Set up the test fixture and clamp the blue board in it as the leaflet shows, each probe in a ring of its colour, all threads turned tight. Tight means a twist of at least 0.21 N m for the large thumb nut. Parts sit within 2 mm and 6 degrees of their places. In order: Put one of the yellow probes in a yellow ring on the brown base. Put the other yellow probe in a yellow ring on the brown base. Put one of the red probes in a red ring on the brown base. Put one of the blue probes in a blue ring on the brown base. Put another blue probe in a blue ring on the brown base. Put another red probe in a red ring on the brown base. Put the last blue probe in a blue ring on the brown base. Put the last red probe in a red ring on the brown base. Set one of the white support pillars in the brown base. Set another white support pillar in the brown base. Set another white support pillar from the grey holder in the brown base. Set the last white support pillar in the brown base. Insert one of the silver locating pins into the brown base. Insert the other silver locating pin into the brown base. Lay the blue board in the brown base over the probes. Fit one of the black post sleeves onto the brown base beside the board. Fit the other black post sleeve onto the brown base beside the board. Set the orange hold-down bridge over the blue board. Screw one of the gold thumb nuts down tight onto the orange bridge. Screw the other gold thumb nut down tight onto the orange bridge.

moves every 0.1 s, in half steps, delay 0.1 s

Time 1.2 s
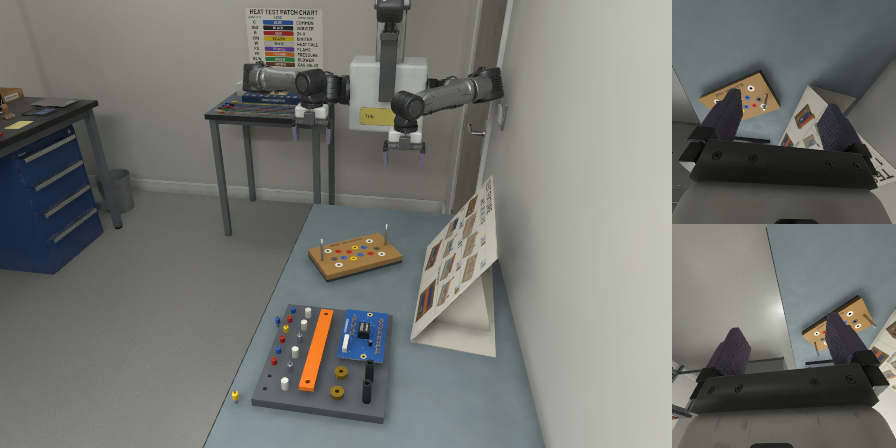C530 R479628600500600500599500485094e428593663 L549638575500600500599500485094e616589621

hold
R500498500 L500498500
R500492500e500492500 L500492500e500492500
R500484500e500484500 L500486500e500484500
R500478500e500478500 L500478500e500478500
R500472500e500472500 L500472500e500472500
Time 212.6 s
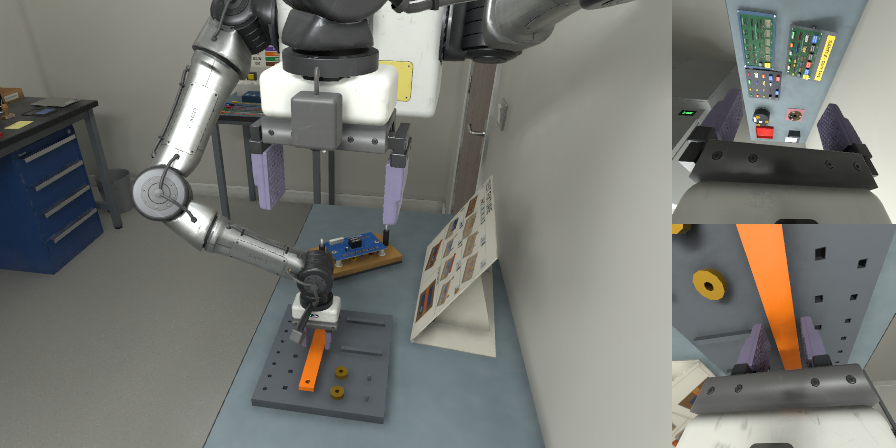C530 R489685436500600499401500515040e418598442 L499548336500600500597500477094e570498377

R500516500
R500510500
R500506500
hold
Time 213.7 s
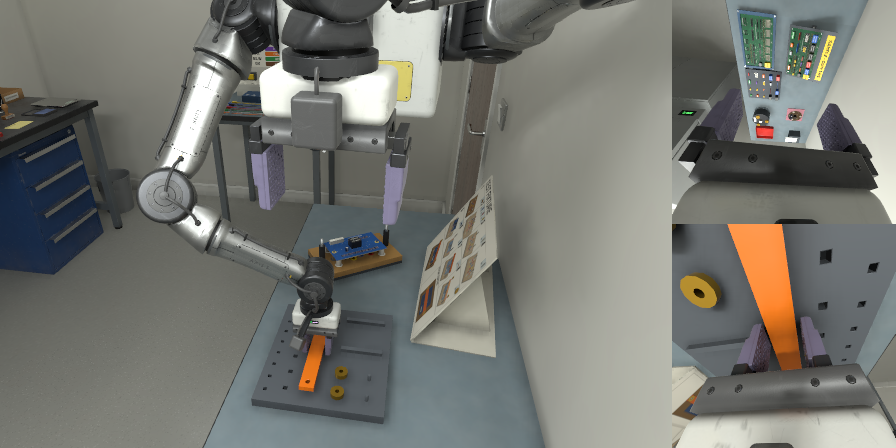C530 R489689436500600499401500515038e420600443 L499548336500600500597500477094e570498377

hold
hold
hold
R500494500
R500480500
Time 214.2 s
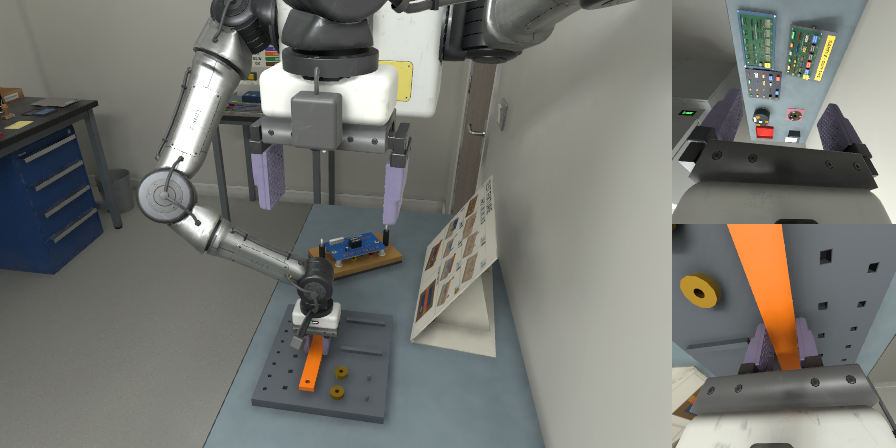C530 R489689436500600499401500515029e420600443 L499548336500600500597500477094e570498377

R501460503500504500500
R501442507500508500500
R506430523500514500500
R512424550502520501500
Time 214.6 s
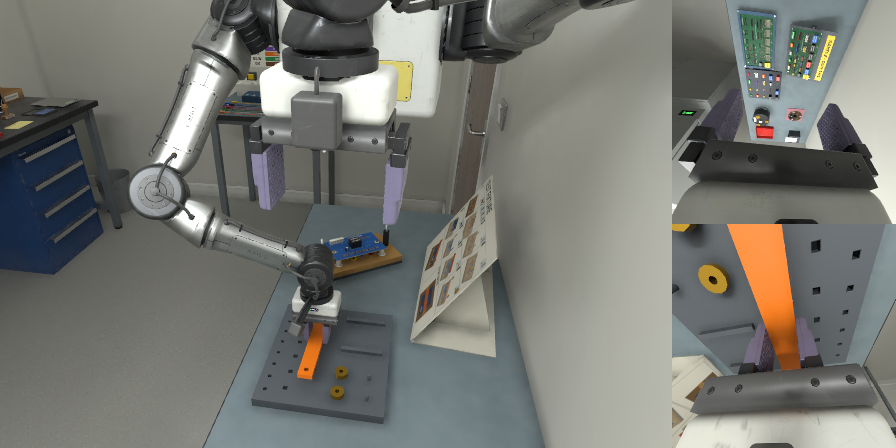C530 R489681437500600499402500518029e417597443 L499548336500600500597500477094e570498377

R519432576502524501500
R524450592500526500500
R526466600500528500500
R528478605500530500500
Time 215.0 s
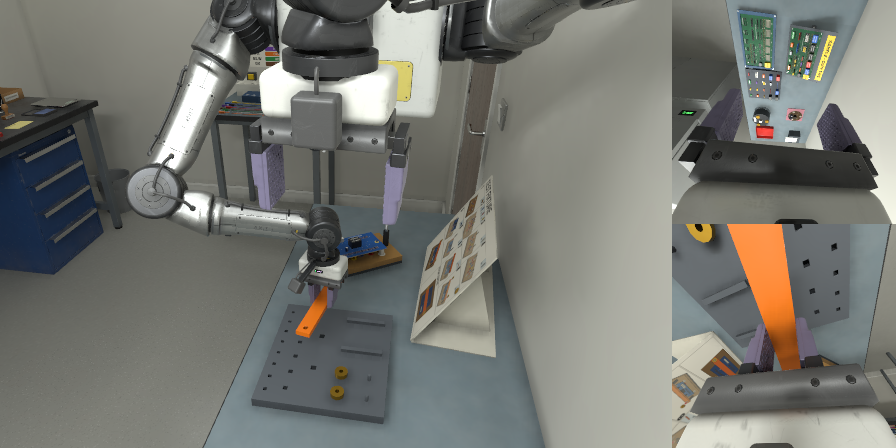C530 R493666454500600499407500536029e414599448 L499548336500600500597500477094e570498377

R525488606500530500500
R526494609500530500500
R527496607502532501500
R528498605503532499500
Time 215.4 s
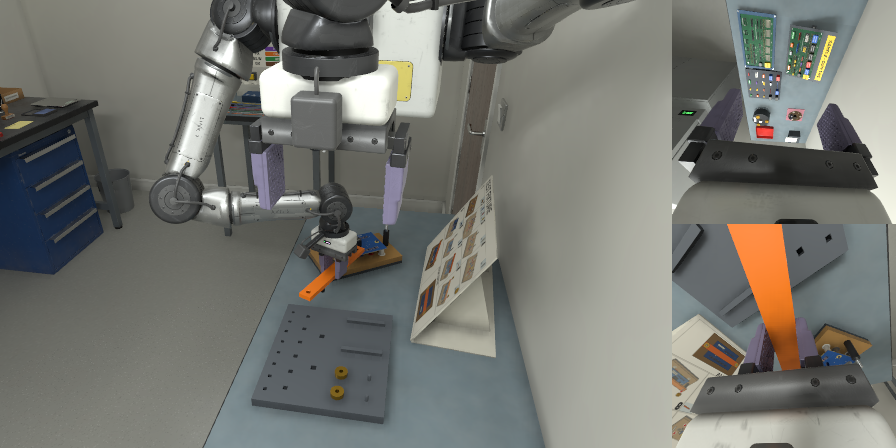C530 R497664473500600499416500554029e417608462 L499548336500600500597500477094e570498377

R527500607501530498500
R524500608500530500500e529526581
R526500609500530500500
R526500604500530500500
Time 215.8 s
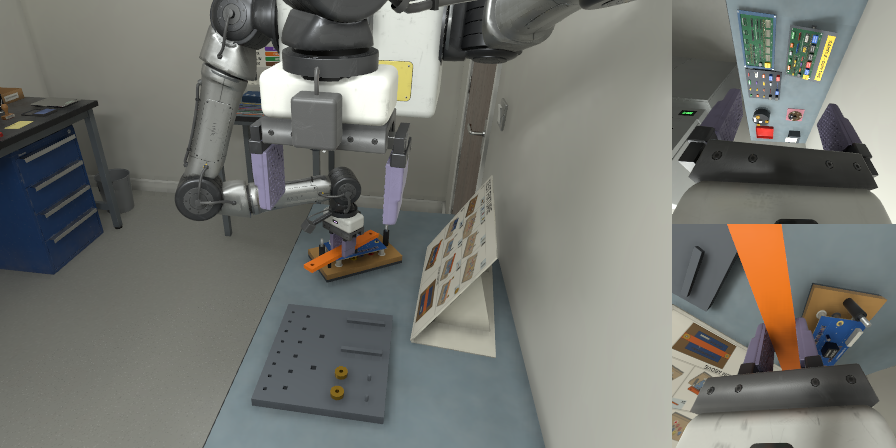C530 R504664499500600500432500574029e423615480 L499548336500600500597500477094e570498377

R525500606500528500500
R527498607500526500500
R525498602500524500500
R522500586500520500500e528500562
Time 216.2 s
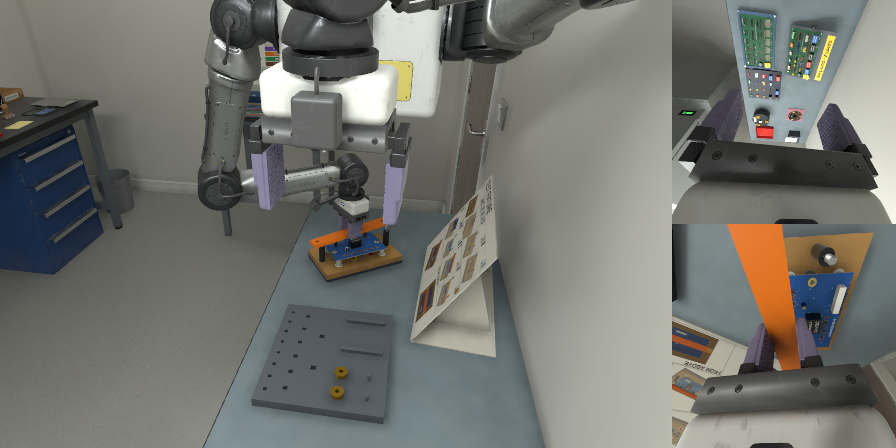C530 R509664521500600500448500586029e429618499 L499548336500600500597500477094e570498377

R515508562502516501500
R510518541503510499500
R504520522501506498500
R500518509
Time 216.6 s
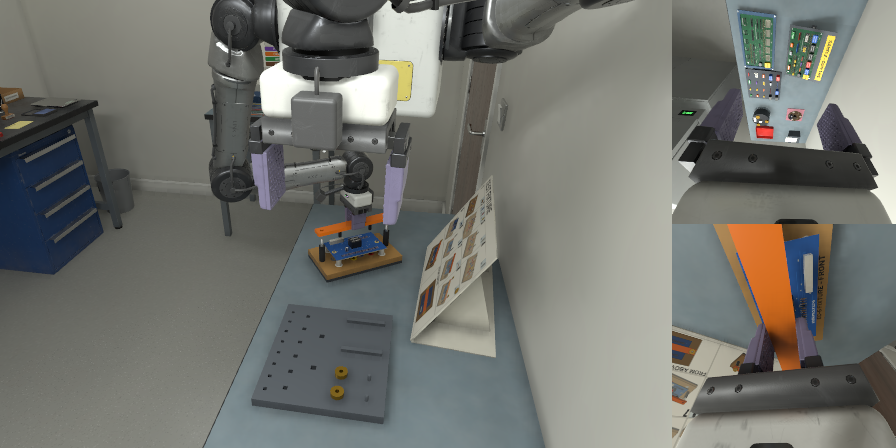C530 R512666533500600501457499590029e433618509 L499548336500600500597500477094e570498376

R500512500
R501508498
hold
hold
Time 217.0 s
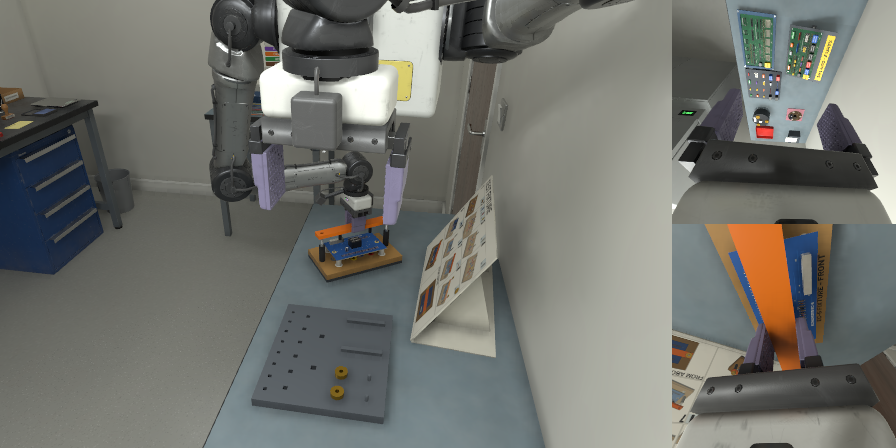C530 R512669534500600500458500591029e434618510 L499548336500600500597500477094e570498376

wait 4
R499502502
R499506502
R499510502499502502500
R500510500
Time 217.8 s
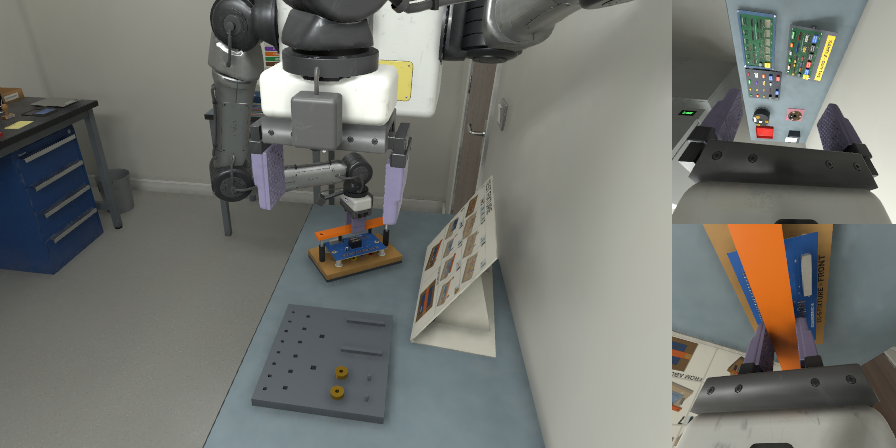C530 R512670534500600500458500591029e434618510 L499548336500600500597500477094e570498376

R500510500500500500500
R500510500
R500512500
R502512501
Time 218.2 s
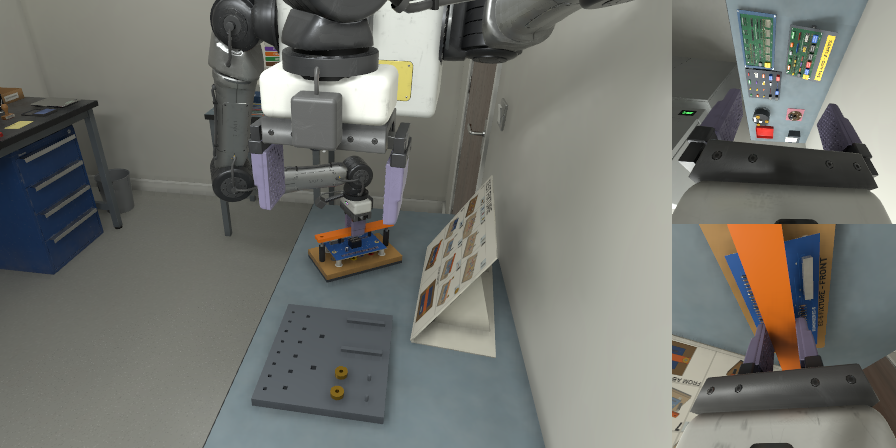C530 R512672534500600500458500591029e434618510 L499548336500600500597500477094e570498376

R500510500
R500510500
R500510500
R500510500
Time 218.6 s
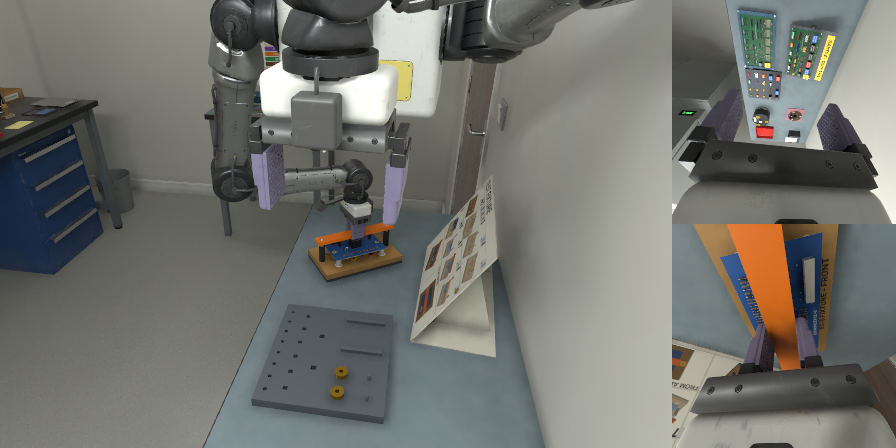C530 R512675534500600500458500591029e434618510 L499548336500600500597500477094e570498376

R500510500
R500512500
R500510500
hold
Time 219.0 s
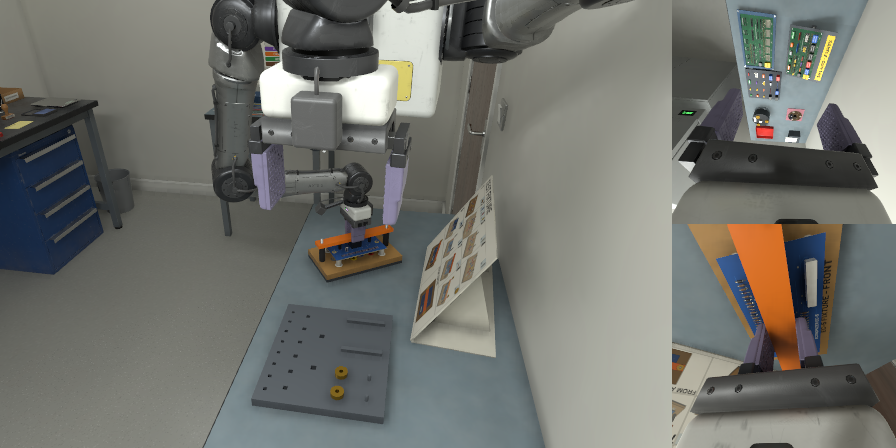C530 R512677534500600500459500591029e435618510 L499548336500600500597500477094e570498376

hold
R500500500
hold
hold
hold
R500500500500500500510
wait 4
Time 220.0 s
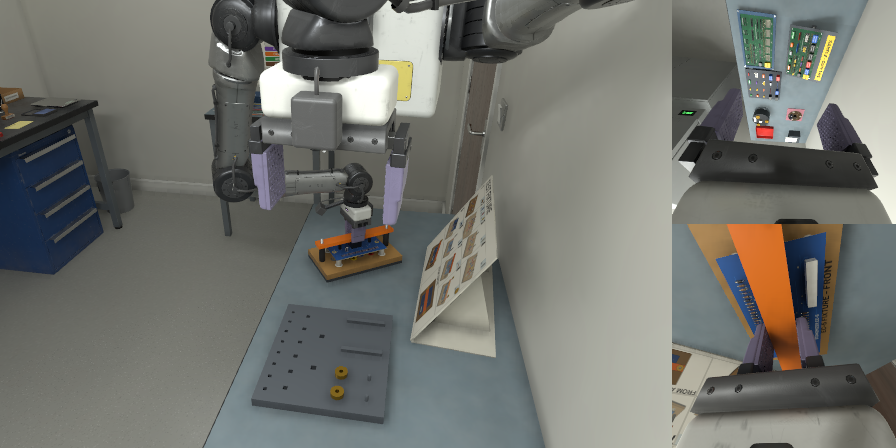C530 R512677534500600500459500591035e435618510 L499548336500600500597500477094e570498376

hold
R500496500
R500484500
R498474490500498500500
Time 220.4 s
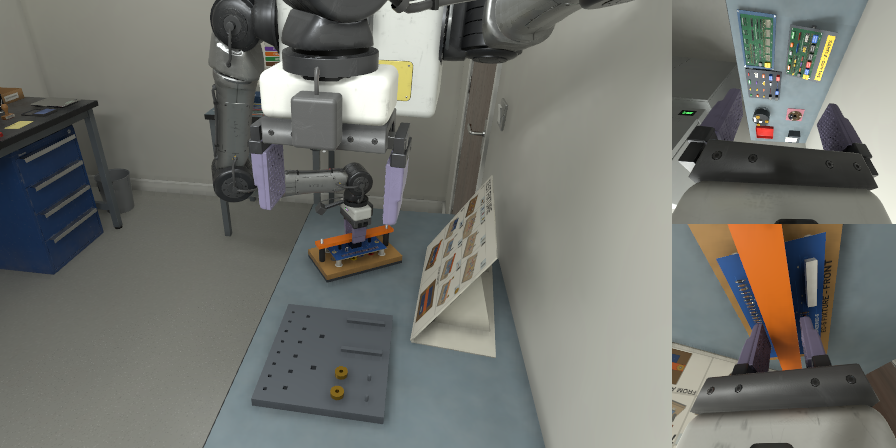C530 R512676534500600500459500591039e435618510 L499548336500600500597500477094e570498376

R495474466500494500500
R493480437500490500500
R491490411500486500500
R491498398500484500500e483502425
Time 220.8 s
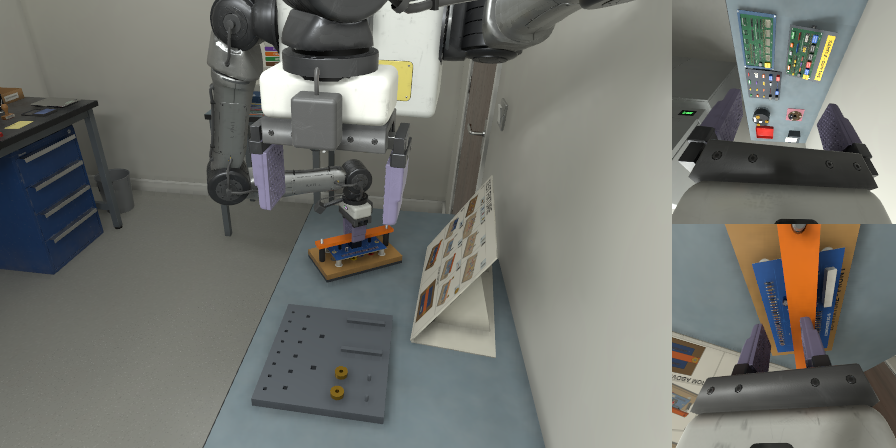C530 R511671525500600500454500589039e433618506 L499548336500600500597500477094e570498377

R489502392500484500500e484500419
R490502391500482500500e484496419
R491502393500480500500e487492423
R492500392500480500500e488490421
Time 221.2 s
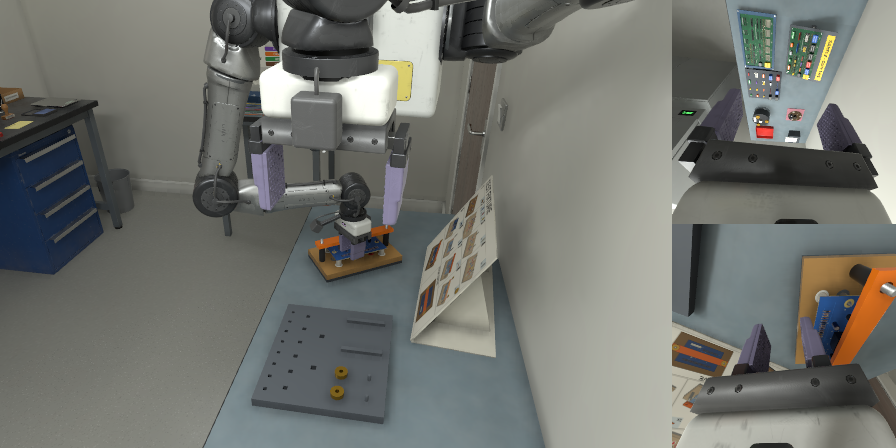C530 R509672502500600500443500582039e429618490 L499548336500600500597500477094e570498376

R491500393500480500500e488486421
R489500392500480500500
R489500392500480500500
R489500392500480500500
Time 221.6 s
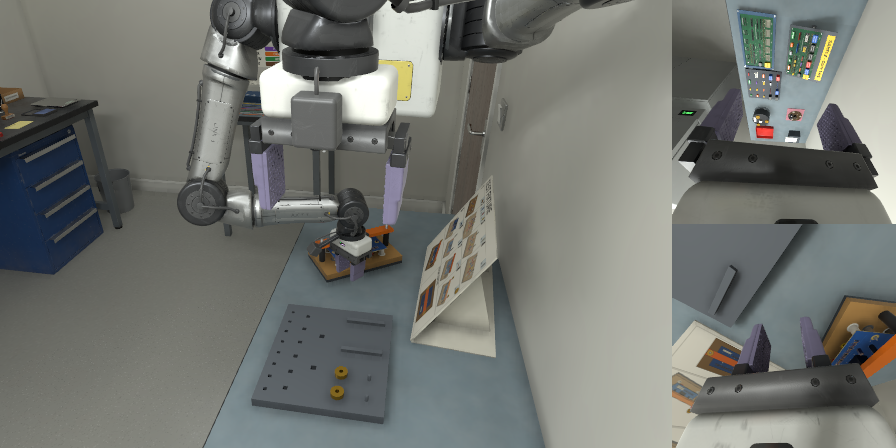C530 R507671479500600500431500573039e427615473 L499548336500600500597500477094e570498376

R488500394500480500500
R489500392500480500500
R489502392500480500500
R491500393500480500500
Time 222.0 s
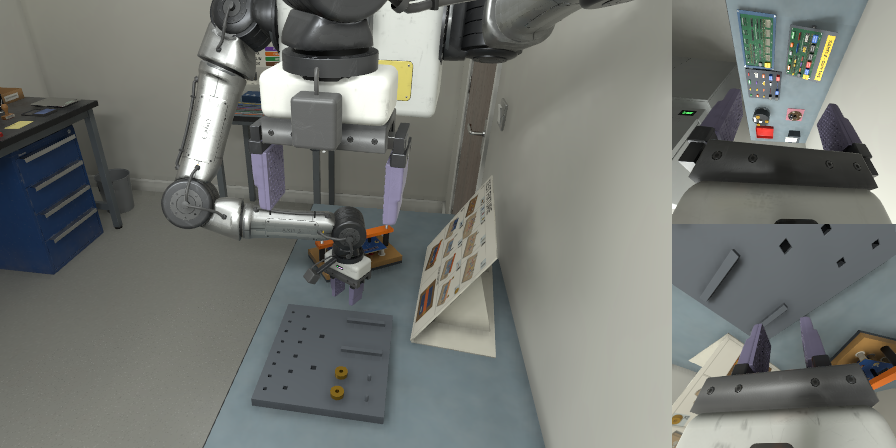C530 R505672460500600501422499563039e425610458 L499548336500600500597500477094e570498376

R491500393498482499500
R489504392498482499500
R488512394500482500500
R491520402500484500500
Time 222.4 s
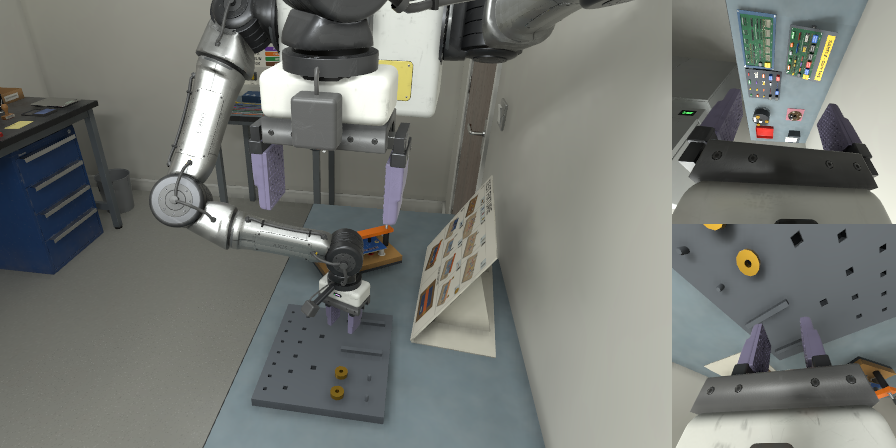C530 R503672434500600500413500550039e425603446 L499548336500600500597500477094e570498376

R493534424500486500500
R495542450500490500500
R498542474500494500500
R498536490498496499500
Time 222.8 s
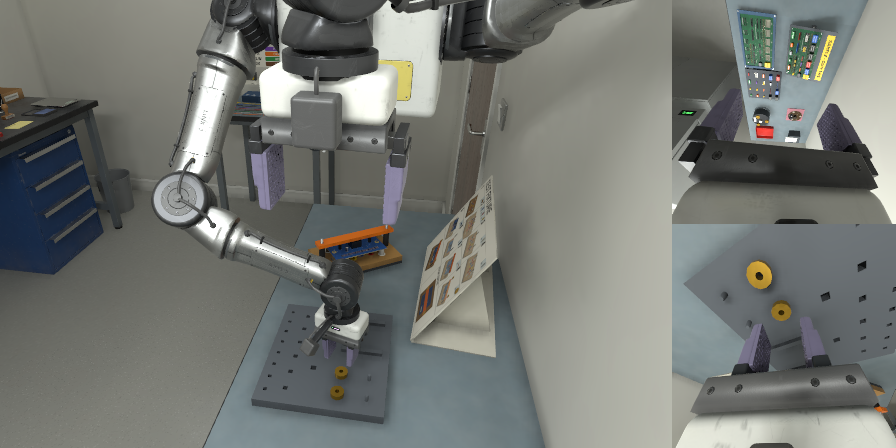C530 R502680419500600501409500542039e429600439 L499548336500600500597500477094e570498376

R500524500
R499514502
R500508500
R500504500
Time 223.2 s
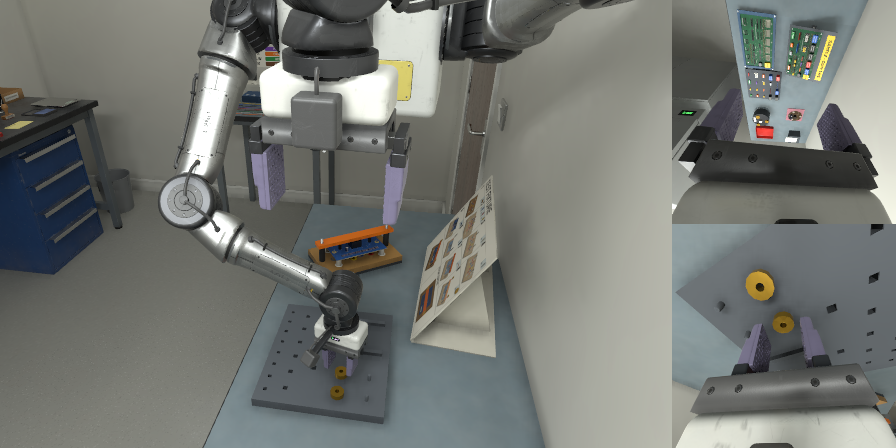C530 R502684419500600500409500541039e432601440 L499548336500600500597500477094e570498376

R500502500
hold
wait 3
R501504498
R501510498
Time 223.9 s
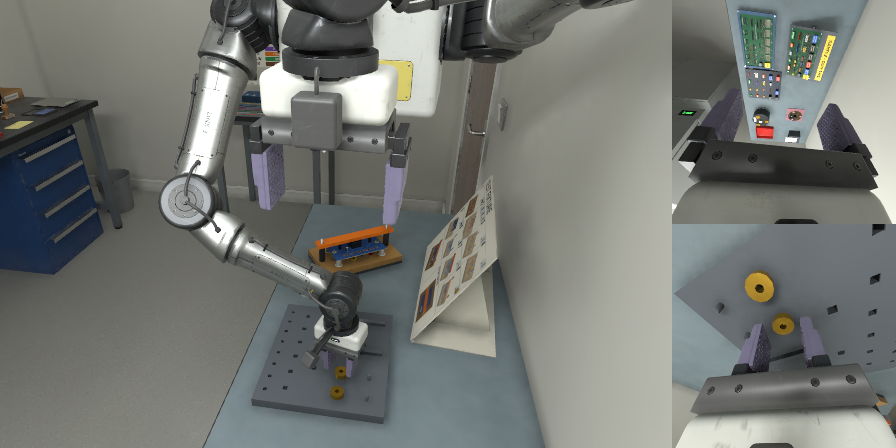C530 R502685419500600500409500541039e432601440 L499548336500600500597500477094e570498376

R502516501
R502520501
R500518500
R500514500
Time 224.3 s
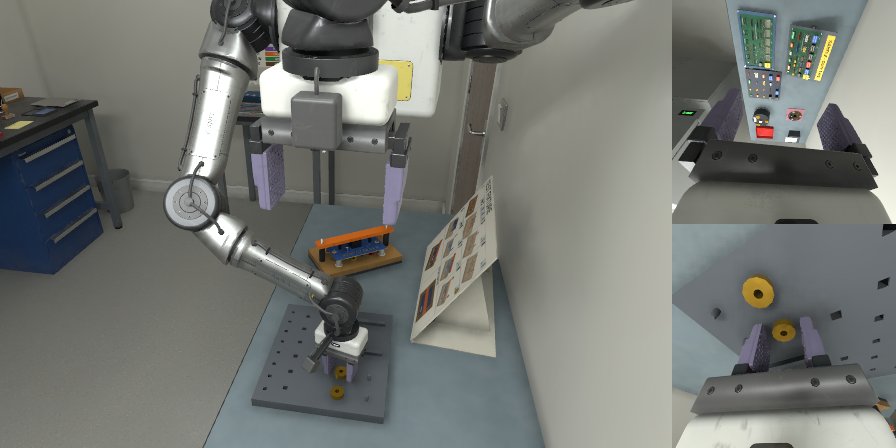C530 R502688419500600500409500541039e433602440 L499548336500600500597500477094e570498376

R500510500
R500506500
R500502500
hold
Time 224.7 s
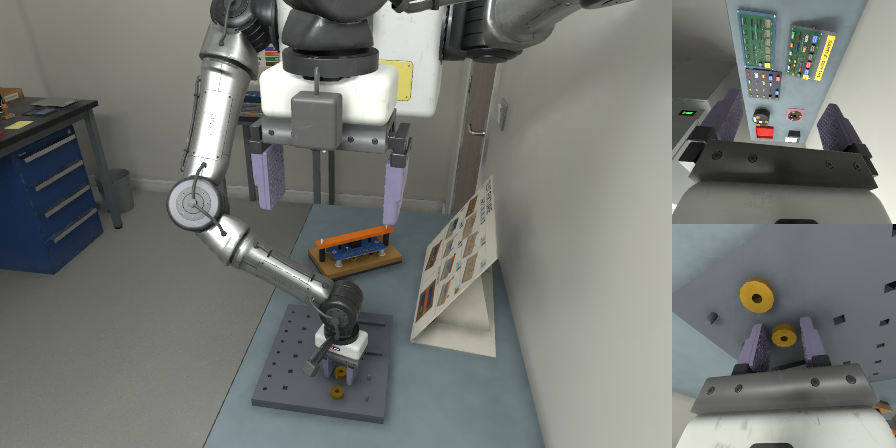C530 R502690419500600500409500541039e435603441 L499548336500600500597500477094e570498376

hold
R500500500500500500479
hold
hold
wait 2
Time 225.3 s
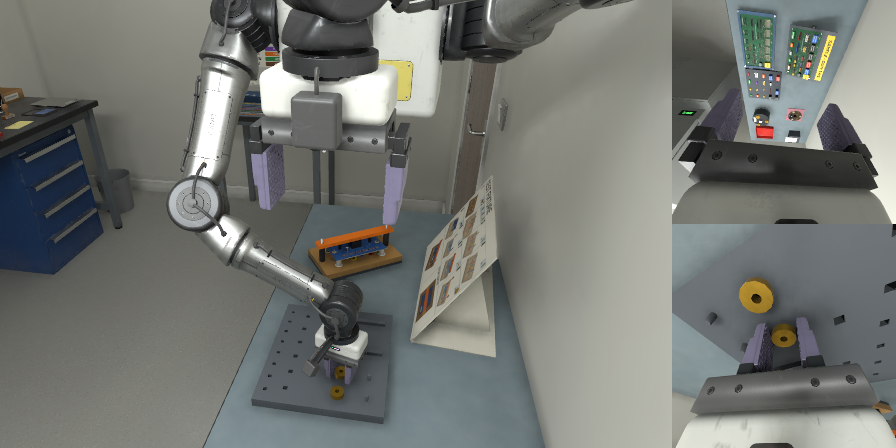C530 R502690419500600500409500541027e435603441 L499548336500600500597500477094e570498376

hold
R500498500
R500486500
R500470500500498500500
R502448505500492500500
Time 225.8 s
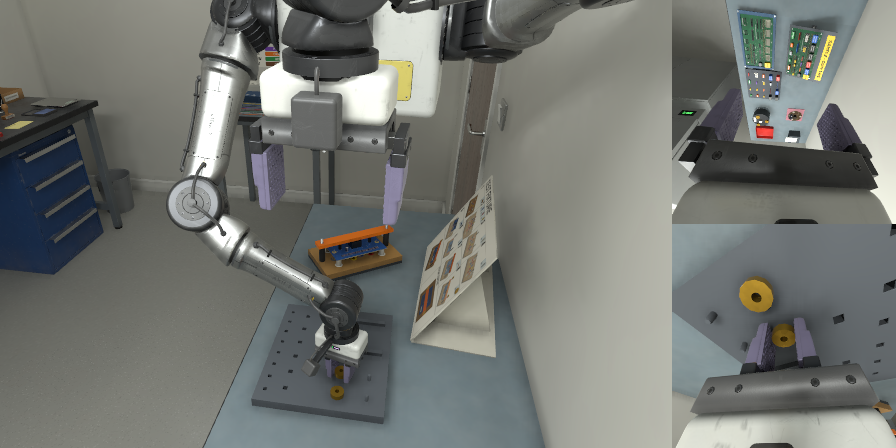C530 R502689419500600500409500541026e434603441 L499548336500600500597500477094e570498376

R505432516502484501500
R511424542502478501500
R519422567500474500500e481482485
R526436588500470500500
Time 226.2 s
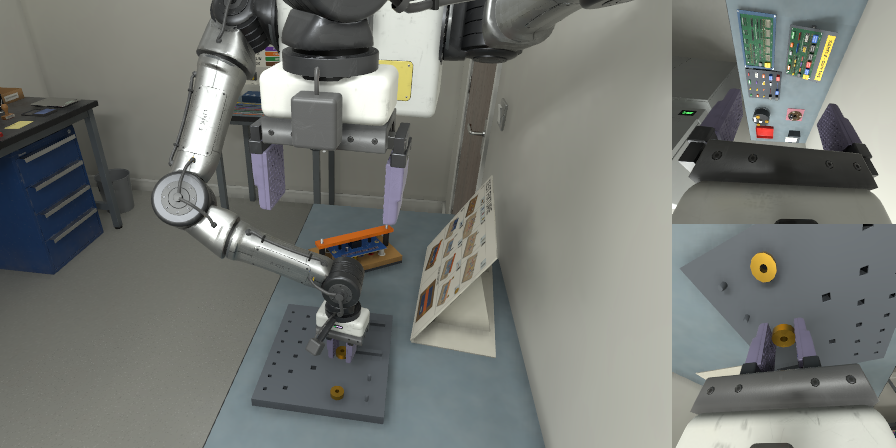C530 R503676423500600500405500531026e429599438 L499548336500600500597500477094e570498376

R527452598500468500500
R530468606502468501500
R529478611502468501500
R532486610500466500500
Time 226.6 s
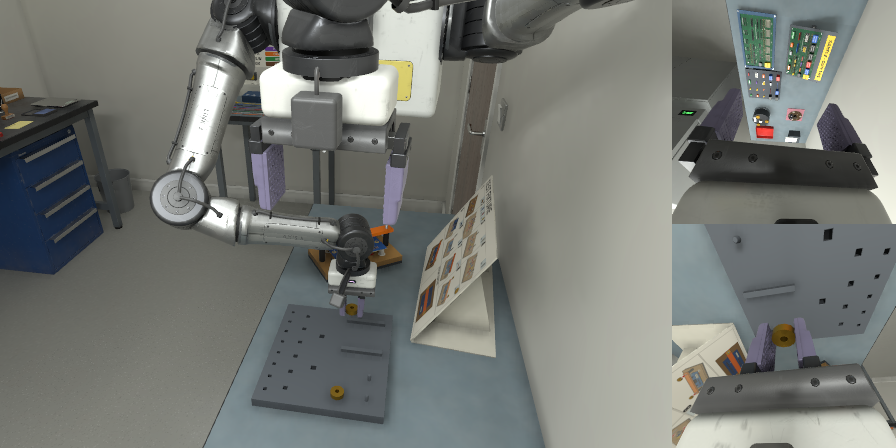C530 R508665443500600500400500509026e429599438 L499548336500600500597500477094e570498376

R531490612500466500500
R531496612501464498500
R531498612503464499500
R529500611502464501500
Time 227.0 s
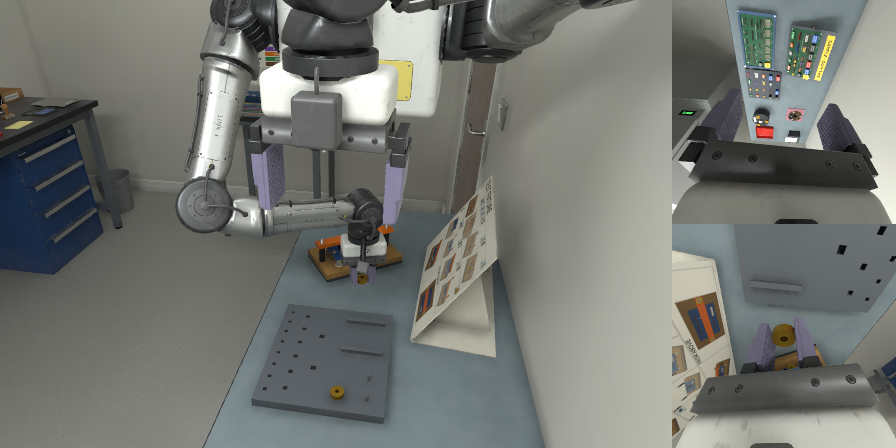C530 R514663464500600500401500487026e438604441 L499548336500600500597500477094e570498376

R532500610500464500500
R531500612500464500500
R531498612500466500500e558532558
R531498612500466500500e548538580
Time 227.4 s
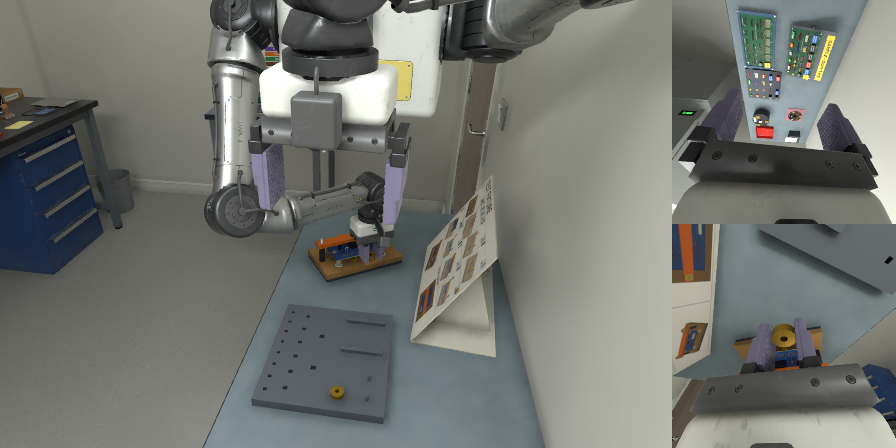C530 R521663490500600500409500458026e451610448 L499548336500600500597500477094e570498376

R528500613502466501500e536540598
R531500612500466500500e528538614
R531498612500468500500e522532625
R529498611500470500500e518522628
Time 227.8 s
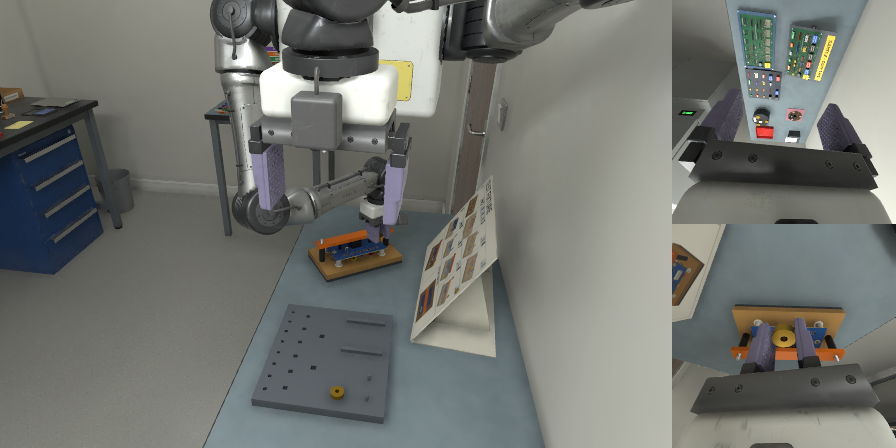C530 R527663513500600500422500437026e459618468 L499548336500600500597500477094e570498376

R530500609501472498500e517512627
R525500597501476498500e514504614
R521502579500480500500e510498596
R515512553500484500500e504496573
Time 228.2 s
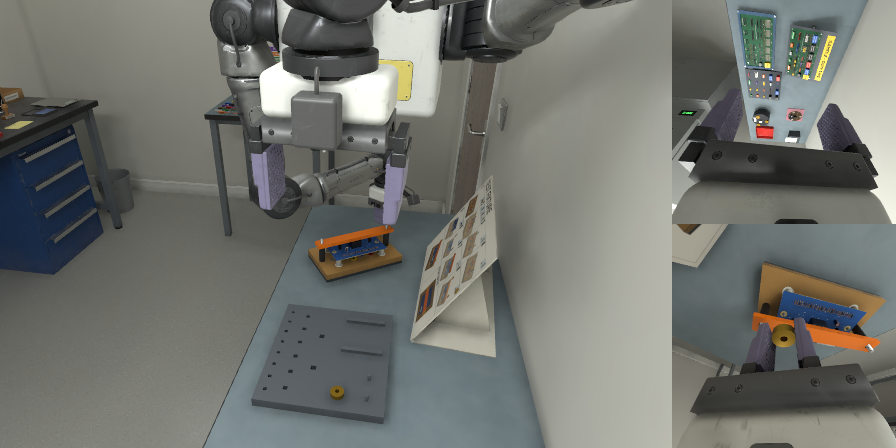C530 R533663536500600500437500423026e463621494 L499548336500600500597500477094e570498376

R509520534500490500500e499496554
R503522515e493498535
R502516505500498500500e491498520
R500510500e492498514
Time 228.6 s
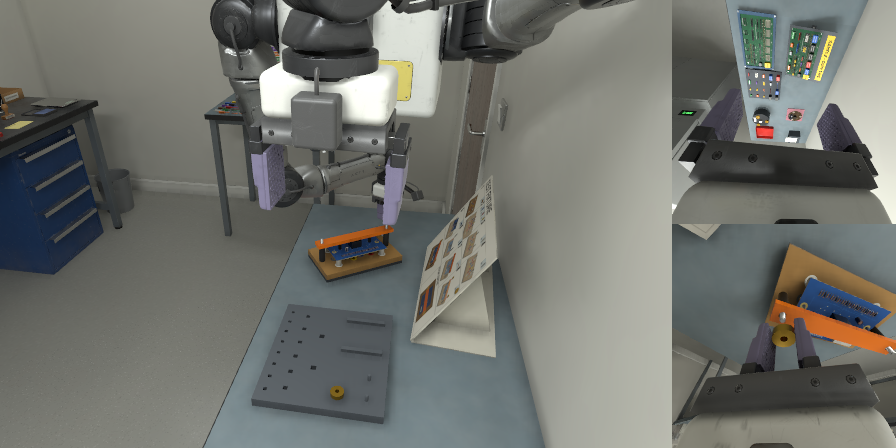C530 R535666545499600500443500418026e463620507 L499548336500600500597500477094e570498376

Re492498514
R500502500
hold
hold
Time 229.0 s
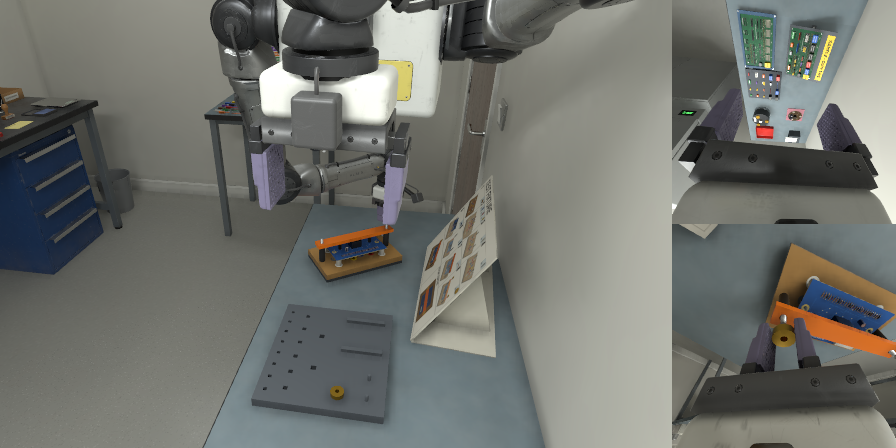C530 R535667545500600501444500417026e462620509 L499548336500600500597500477094e570498376

hold
hold
R500502500
R503506499e497498510
R504508497e493498517
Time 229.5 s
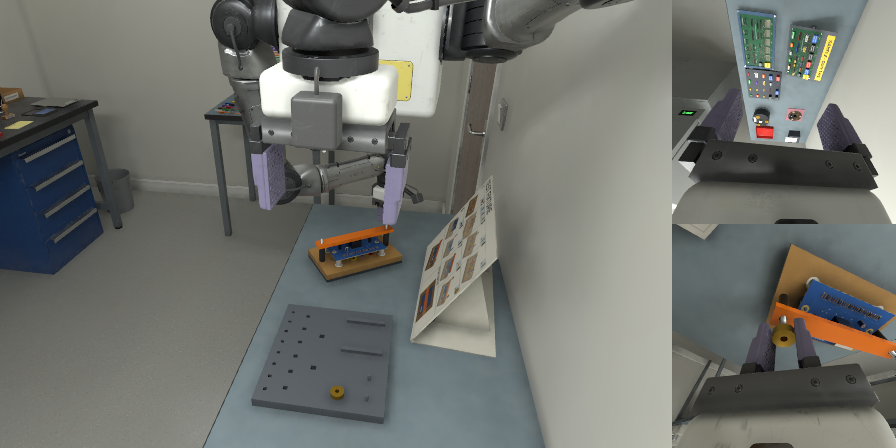C530 R536668545500600500444500417026e462620509 L499548336500600500597500477094e570498376

R503510499e493498517
R500510500e493498512
R500510500
R500510500
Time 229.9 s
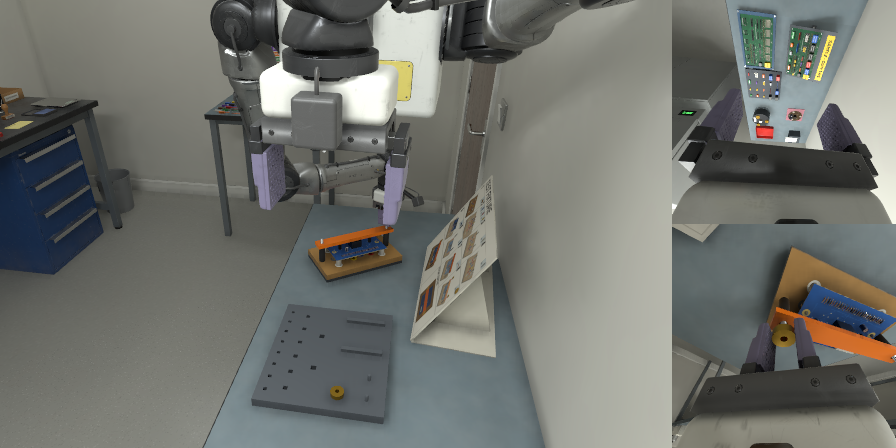C530 R536670544500600500444500417026e461619512 L499548336500600500597500477094e570498377

R500510500
R500510500
hold
hold
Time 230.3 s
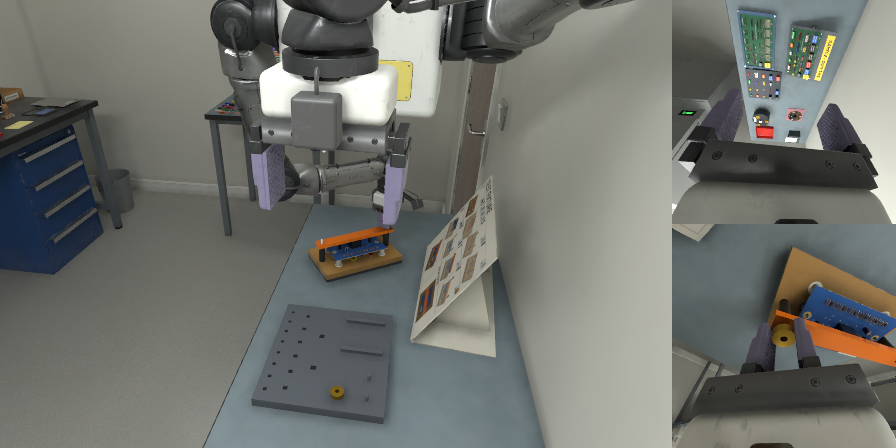C530 R536672545500600500444500417026e461619513 L499548336500600500597500477094e570498377

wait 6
R501500498500548500500
R501500498500594500500
R501500498500616500500
R501500498500616500500
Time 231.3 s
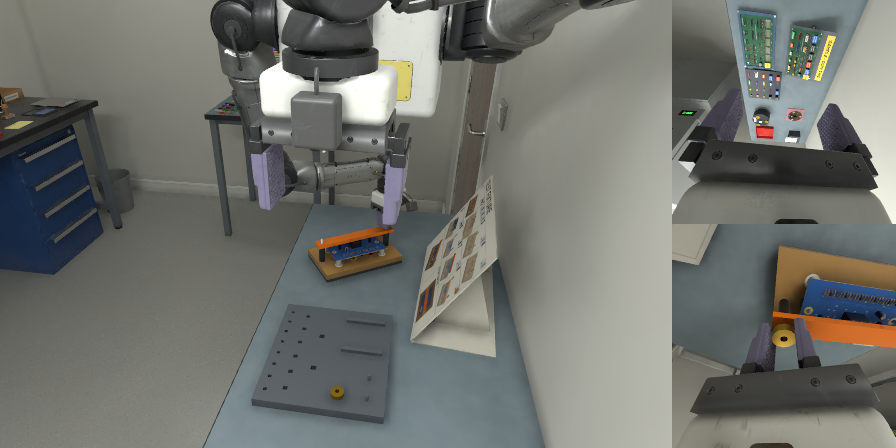C530 R536672545500600501420500440026e459618518 L499548336500600500597500477094e570498377

R501500498500616500500
R501500498500616500500
R501500498499616502500
R501500498499616502500
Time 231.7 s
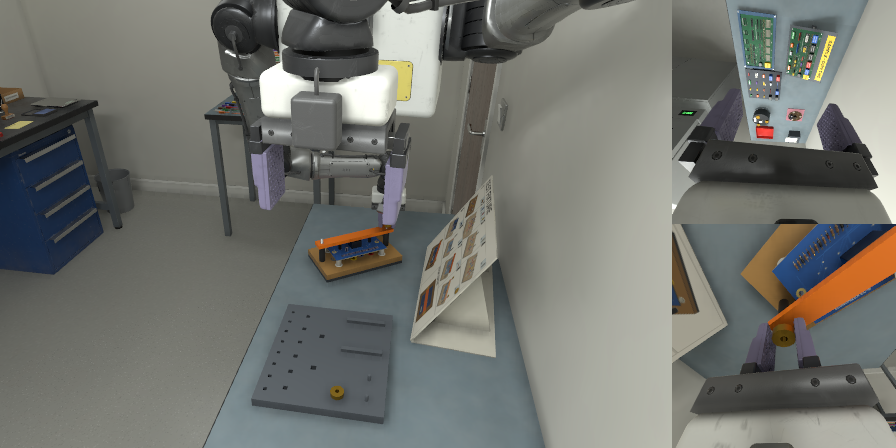C530 R536672545500600501402500520026e456613532 L499548336500600500597500477094e570498377

R501500498500616500500
R501500498500618500500e507468551
R501500498500616500500
R501500498500616500500
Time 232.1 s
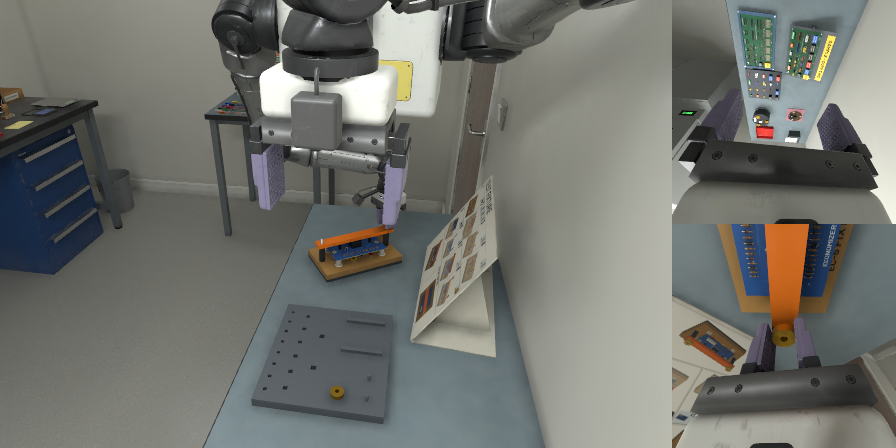C530 R536672545500600500450500587026e456606545 L499548336500600500597500477094e570498376

R501500498502616501500
R501500498502616501500
R501500498499618502500e522464539
R501500498500618500500
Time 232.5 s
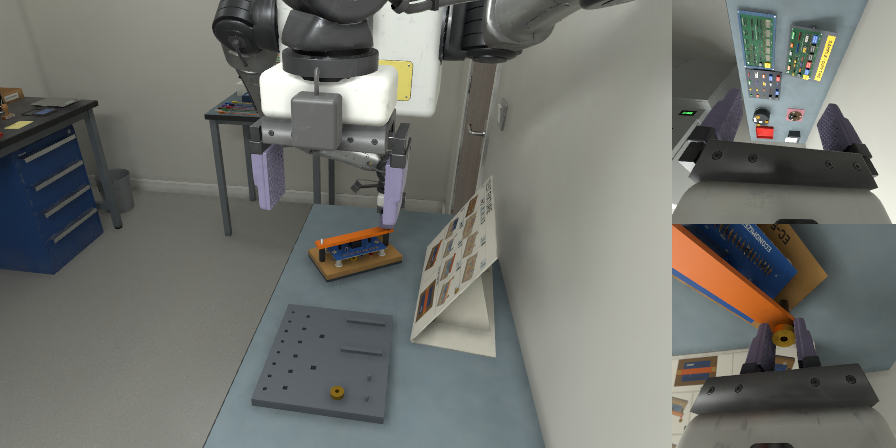C530 R536672545500600500532500595026e460598555 L499548336500600500597500477094e570498376

R501500498500616500500
R501500498500616500500
R501500498500616500500e530462529
R501500498502616501500
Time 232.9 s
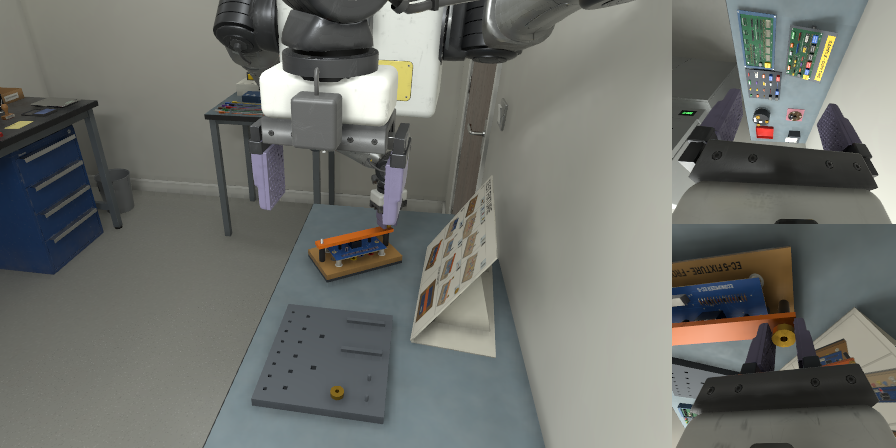C530 R536672545500600500588500548026e465589563 L499548336500600500597500477094e570498376

R501500498500616500500
R501500498500616500500e524472515
R501500498500616500500e514486508
R501500498499616502500e504496502
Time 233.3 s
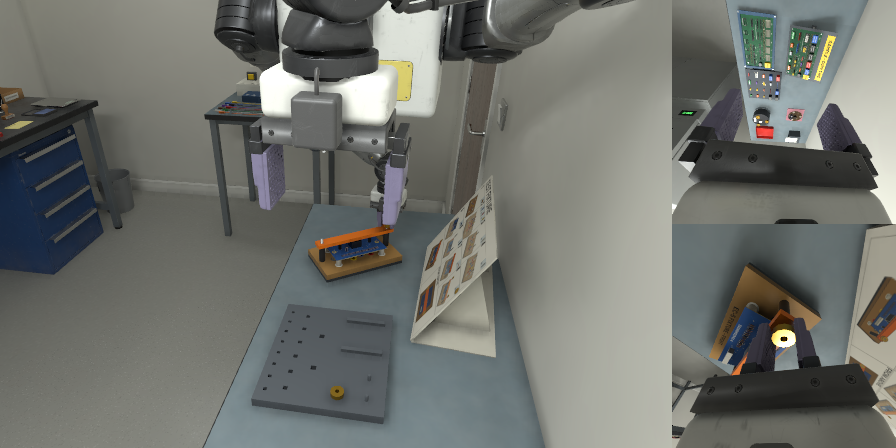C530 R536672545500600500590500456026e471582568 L499548336500600500597500477094e570498376

R501500498500618500500e499504497
R501500498500610500500e508494502
R501500498500570500500
hold
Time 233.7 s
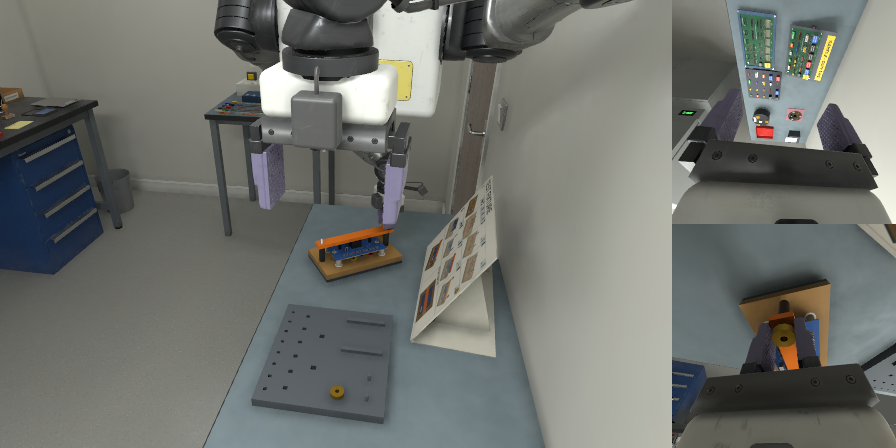C530 R536672545500600500537500407026e472581568 L499548336500600500597500477094e570498377

hold
hold
R501500498500500500510
R501500498500500500508
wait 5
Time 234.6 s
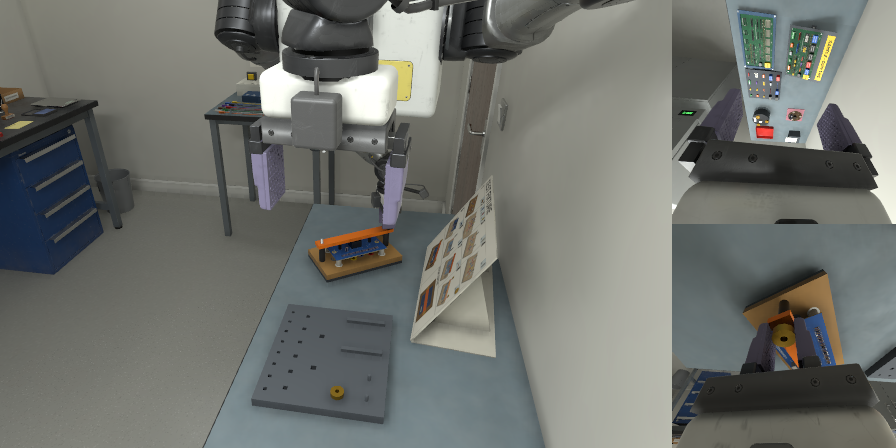C530 R536672545500600500517500401026e473580569 L499548336500600500597500477094e570498376

hold
hold
hold
R500500500500474500500e482522488
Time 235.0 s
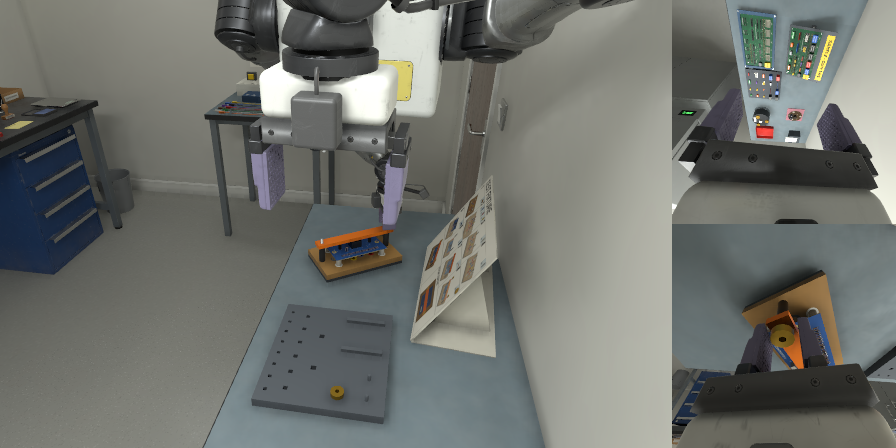C530 R536672544500600500517500401034e473580569 L499548336500600500597500477094e570498376

R500500500500426500500e459548474
R498502499500390500500
R499500502500378500500e461550466
R501500503502376501500
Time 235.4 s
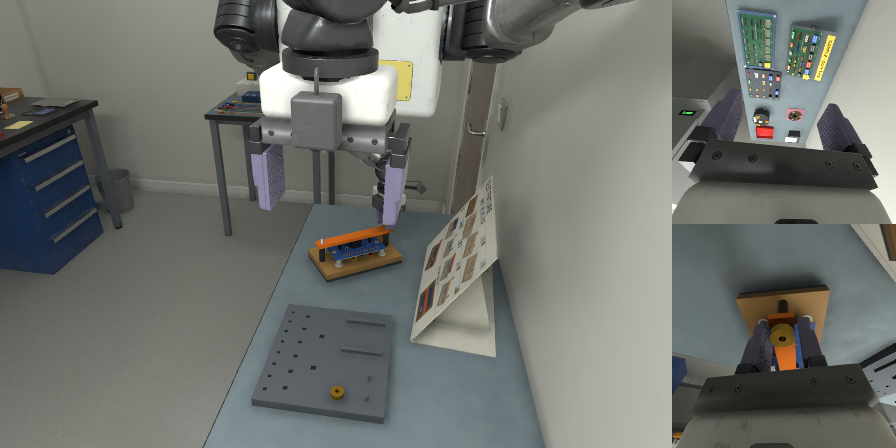C530 R536672544500600500559500419034e467587565 L499548336500600500597500477094e570498376

R498502499502376501500
R500500500501380498500e473542461
R500500500501382498500
R500500500500382500500
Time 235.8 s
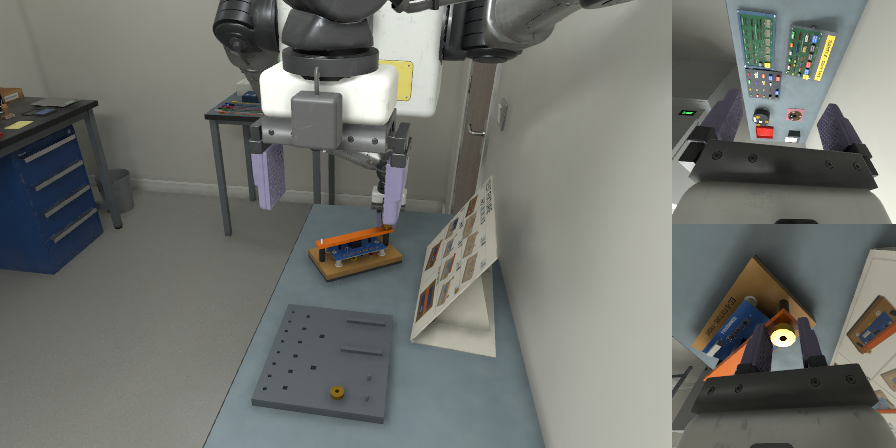C530 R536672544500600500600500495034e461596557 L499548336500600500597500477094e570498376

R502500501500380500500
R500500500500376500500
R499502497500378500500
R501500498502378501500
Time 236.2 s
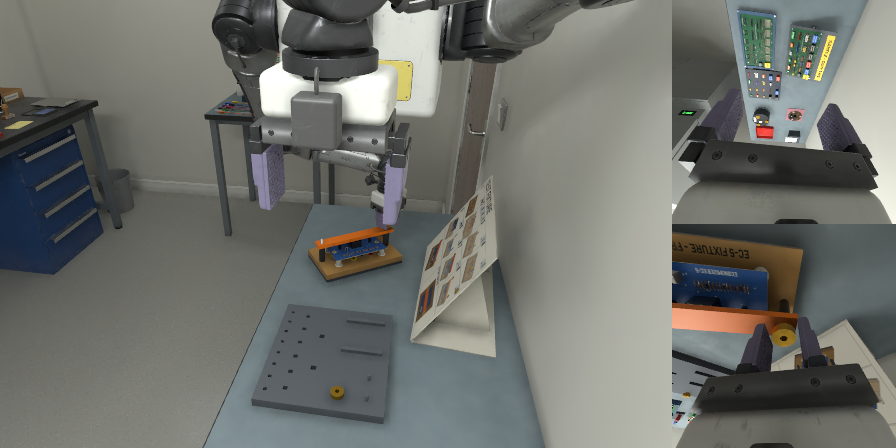C530 R536672545500600500568500573034e457604548 L499548336500600500597500477094e570498376

R500500500502378501500e493536442
R502500501501378498500
R500502500501376498500
R500500500500376500500
